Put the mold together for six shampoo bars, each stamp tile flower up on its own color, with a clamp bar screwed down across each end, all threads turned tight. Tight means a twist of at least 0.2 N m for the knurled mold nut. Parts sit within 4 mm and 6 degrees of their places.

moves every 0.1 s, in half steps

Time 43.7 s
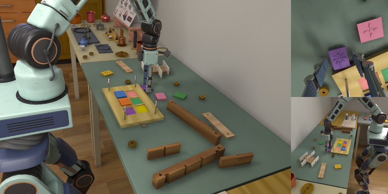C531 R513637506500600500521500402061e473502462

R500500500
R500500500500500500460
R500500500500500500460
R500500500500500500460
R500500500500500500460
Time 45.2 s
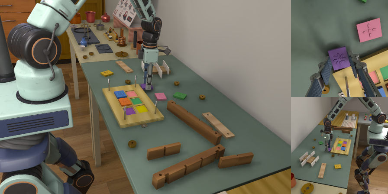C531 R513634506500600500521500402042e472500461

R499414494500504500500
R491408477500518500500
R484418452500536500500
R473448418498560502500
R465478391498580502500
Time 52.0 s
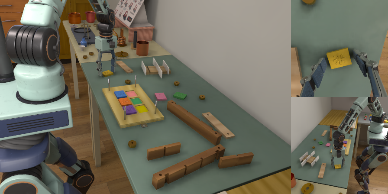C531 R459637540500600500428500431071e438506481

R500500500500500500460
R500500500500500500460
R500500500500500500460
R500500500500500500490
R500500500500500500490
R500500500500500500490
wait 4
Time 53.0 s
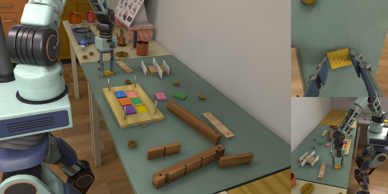C531 R459637540500600500428500431052e438506481

R502486496500498500500
R510468485500494500500
R525444459500484500500
R540428432498472500500
R553442408498462502500
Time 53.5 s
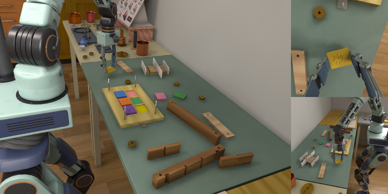C531 R463628534500600501434501425052e441496472

R561468390498454502500
R566490383498452502500
R564498387498454500500
R566500385498452500500
R566500385498452500500
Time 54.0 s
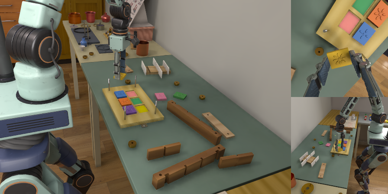C531 R482622501500600500476501403052e451485453

R568500385498452502500
R566500389498452502500
R566500385498452500500
R564504387500454500500
R556520400500458500500
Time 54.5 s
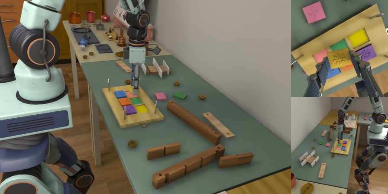C531 R500622470500600501520501402052e461482436

R548532417498464500500
R530528449498478498500
R515520476498488500500
hold
R500502500
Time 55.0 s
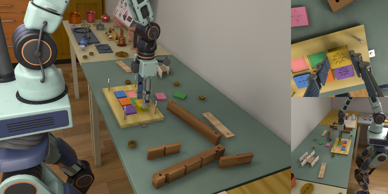C531 R508629457499600500538500408052e469484432

hold
R500500500
hold
R500502500
R500504500
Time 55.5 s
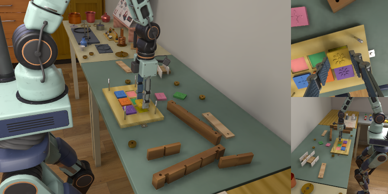C531 R508629457500600500538500408052e469484433

R500512500
R500518500502500498500
R500520500
R498520500500500500500
R500514500
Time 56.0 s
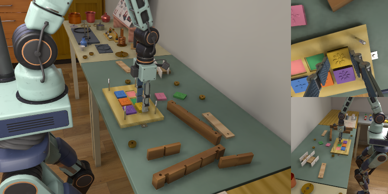C531 R508633457500600500538500408052e472486434

R500508500
hold
hold
R500502500500500500510
R500502500500500500509
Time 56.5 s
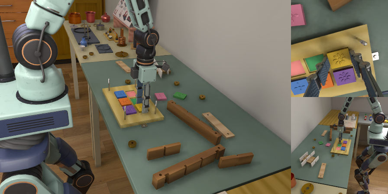C531 R508634457500600501538500408052e473487435

hold
hold
hold
hold
R500486500
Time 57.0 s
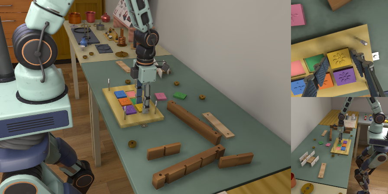C531 R508634457500600500538500408061e473487435

R502470502
R511454513500502500500
R523448531500506500510
R543462559500510500500
R561488584500514502500
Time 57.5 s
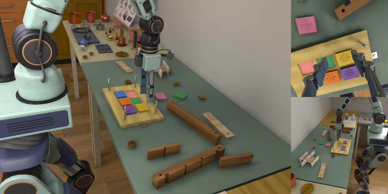C531 R513623464501600501534500406067e468484434

R573506599500518502500
R571514599500518500500
R555522579500514498500
R538530553500508498500
R521524527
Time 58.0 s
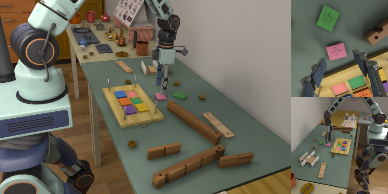C531 R528627486499600500522500402071e479497448

hold
hold
hold
hold
R500506500
